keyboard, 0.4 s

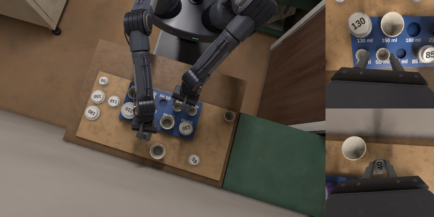R -84 1040 23, -8 85 -53, -99 -1 14, 35. L 91 1023 170, -13 94 -31, -92 0 39, 60. Base. Camera 1119, 0 99 15, 100 0 0

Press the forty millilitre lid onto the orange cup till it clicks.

R> d60 r45 w40 q2 x2 L> d69 r4 s13 q4
